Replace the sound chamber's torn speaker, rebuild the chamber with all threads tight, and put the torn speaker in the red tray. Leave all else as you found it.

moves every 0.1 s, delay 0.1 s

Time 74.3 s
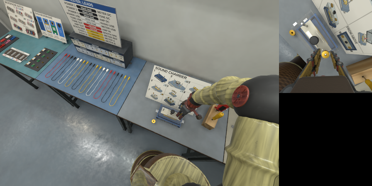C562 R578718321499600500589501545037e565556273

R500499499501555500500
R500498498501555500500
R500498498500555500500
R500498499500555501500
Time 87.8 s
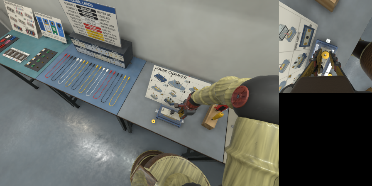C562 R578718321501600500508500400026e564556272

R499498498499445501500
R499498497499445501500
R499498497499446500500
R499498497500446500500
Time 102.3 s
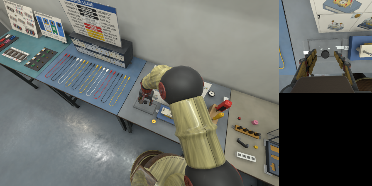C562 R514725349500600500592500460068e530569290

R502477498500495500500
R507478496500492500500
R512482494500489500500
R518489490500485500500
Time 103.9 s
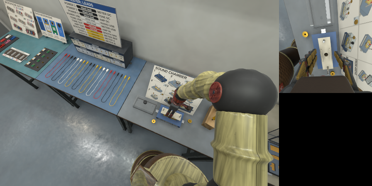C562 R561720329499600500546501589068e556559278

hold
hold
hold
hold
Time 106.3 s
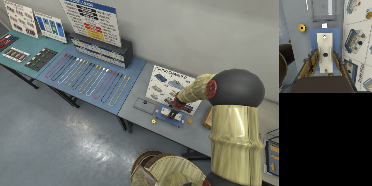C562 R563730327500600499541501591051e558565284

R500492499
R500486498
R500476498
R501466498
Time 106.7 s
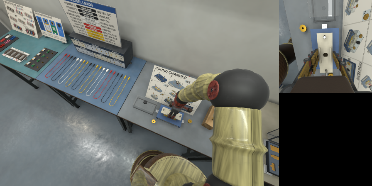C562 R563726327500600500541500591050e558563282

R501459499
R500458498
R501465497
R503474494
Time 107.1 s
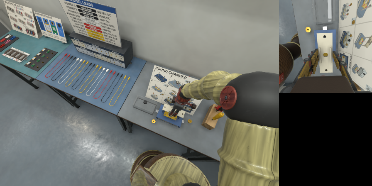C562 R563710327500600500541500591050e556553272

R507484489
R511492483
R516502475
R520508470
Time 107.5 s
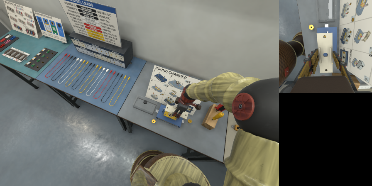C562 R567705322499600500541501591050e557548265

R523514466
R525518463500500499500
R527520464
R529520468
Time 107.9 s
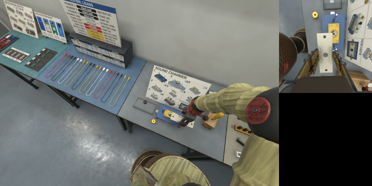C562 R577712308499600500541500591050e563549262

R530518475
R530517480
R531516486
R531516491
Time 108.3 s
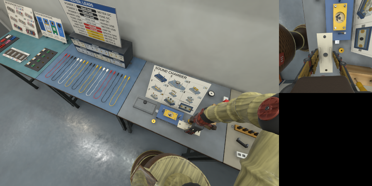C562 R590721298499600500541501591050e572553263

R528519493
R523522495
R515524497
R507523498
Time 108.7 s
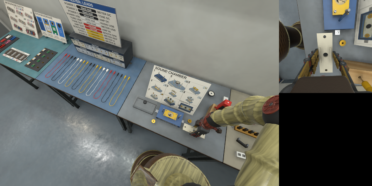C562 R601730295499600499541501591050e582560267

R503517499
R501511499
R500504499
hold
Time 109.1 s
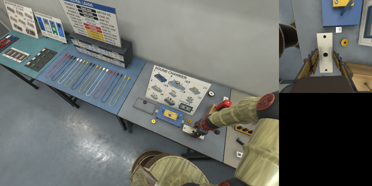C562 R602737295500600499541501591050e586567271

hold
hold
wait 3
R500499500
hold
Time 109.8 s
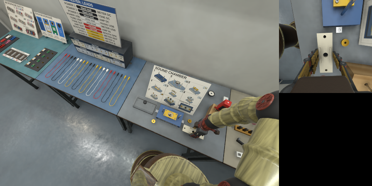C562 R602738295500600500541500591050e586567271

hold
hold
R500499498501500500524
hold
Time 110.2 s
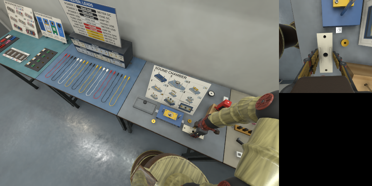C562 R602738295500600500541500591050e586567272

hold
hold
hold
R501498500
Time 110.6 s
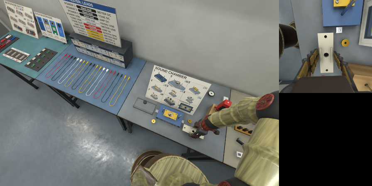C562 R602738295500600500541500591061e586567271

hold
hold
R500498498
R500493498
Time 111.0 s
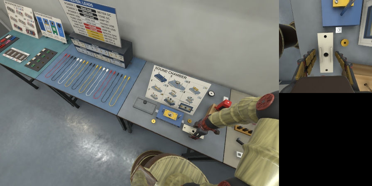C562 R602738295500600500541500591075e586567271

R500486499
R501478499500503500500
R503473498500506500500
R509471497500509500500
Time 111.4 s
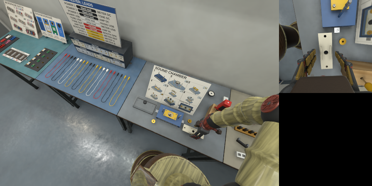C562 R602731295500600500544500590075e584563268

R517472496500513500500
R526475495499517500500
R531477494499520500500
R532480496500521500500
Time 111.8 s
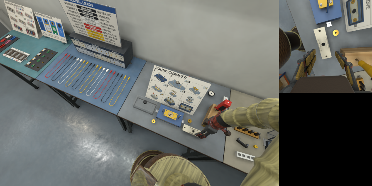C562 R611720294500600500562500578075e584556261

R531483498500520500500
R528484502500520500500
R527482507500521499500
R525480512499523499500
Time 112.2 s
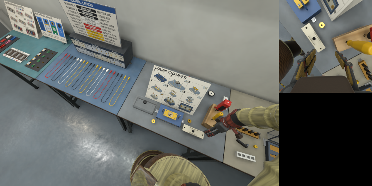C562 R623713295499600501583500555075e587553256

R524478517499525500500
R523478523500527500500
R523476528500529500500
R521474532500531500500
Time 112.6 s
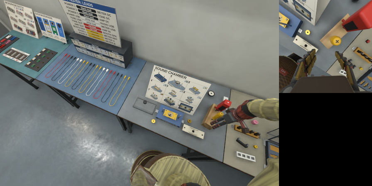C562 R634704304500600500598500519075e589552256

R520473536500532499500
R520473538500532499500
R520473538501530500500
R519474535501526500500
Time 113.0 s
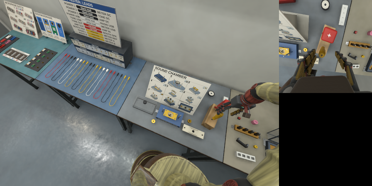C562 R643692320500600499596500471075e590552261

R516476531501521500500
R512482524501514500500
R508488516501508500500
R504493507501504499500
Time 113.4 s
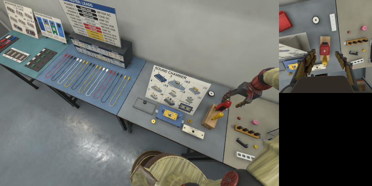C562 R649684332500600500584500446075e592554266

hold
R500498498500500500500
hold
hold
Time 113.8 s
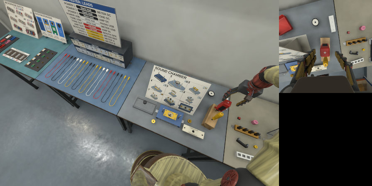C562 R650683333500600500583500444075e593555267

R500506504500501500500
R499513508
R499523506500501500500
R500529502501502500500
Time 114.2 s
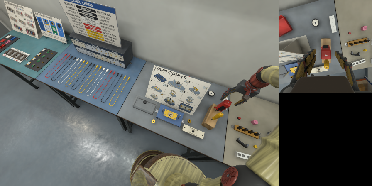C562 R650687336500600499582500443075e594557269

R500534499
R500536497
R500539497
R500538498
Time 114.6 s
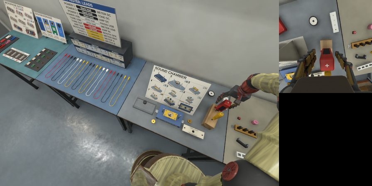C562 R650704336500600500581500442075e598564274

R500532498
R500524498
R503514496
R506506494
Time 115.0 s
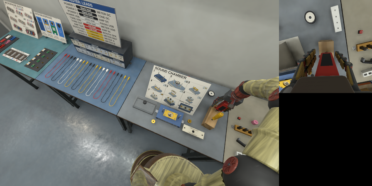C562 R650717335500600500581500442075e601572278

R507500493
R506498494
R505498495
R505499495
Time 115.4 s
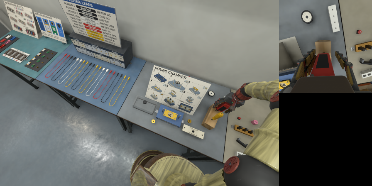C562 R653718333500600500581500442075e603574277

R504499496
R501497498
R495492499
R490486500
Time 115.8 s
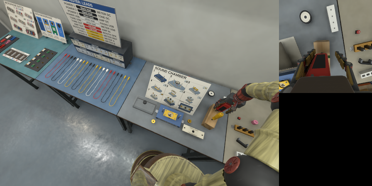C562 R654718333500600500581500442075e604574277

R488485500
R489487500
R493492499
hold
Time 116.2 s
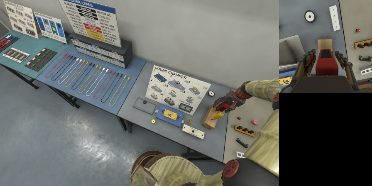C562 R650712333500600500581500442075e601569276

hold
R501498499500500500460
R500498499500500500460
R500498499500500500460
hold
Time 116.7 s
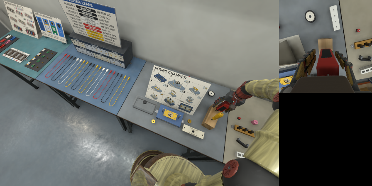C562 R649712333500600500581500442075e600569275

hold
R500498499500500500460
R500498499500500500460
R500498499500500500460
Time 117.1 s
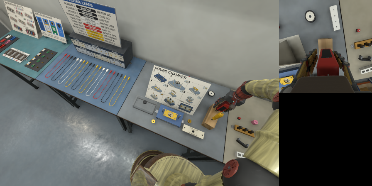C562 R649712333500600500581500442060e600569275

R500499498500500500460
R499499499500500500460
R499499499500500500490
R499499499500500500490
